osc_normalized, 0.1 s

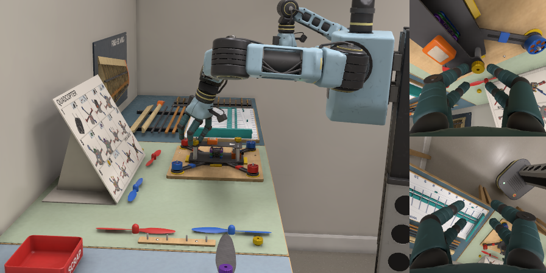R 325 -424 254, 0 0 -100, -70 71 0, 42, tips 19 -29 131, 19 29 131, -19 29 131, -19 -29 131. L 524 43 89, 33 -11 -94, 32 95 0, 28, tips 18 22 131, 19 -22 131, -19 -22 131, -19 22 131. Base. Camera 9 1534 509, 29 -92 -26, -95 -31 2

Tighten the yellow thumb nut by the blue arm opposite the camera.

[0.000, 0.000, 0.000, 0.000, 0.000, 0.000, 0.25, 0.000, 0.000, 0.000, 0.000, 0.000, 0.000, 0.000, 0.000, 0.000, 0.000, 0.000, 0.000, 0.000, 0.000, -0.002, -0.002, -0.001, 0.011, 0.50, 0.000, 0.000, 0.000, 0.000, 0.000, 0.000, 0.000, 0.000, 0.000, 0.000, 0.000, 0.000, 0.000, 0.000, 0.000]
